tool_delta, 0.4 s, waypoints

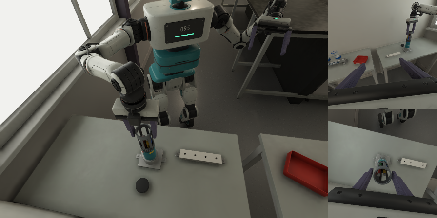R -91 477 272, 0 100 0, 100 0 -10, 69. L 467 374 651, -35 42 -84, -93 -2 37, 128. Base. Camera 1487, -3 78 63, 100 4 0

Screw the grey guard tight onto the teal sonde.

R500500500500500441485 B500500500
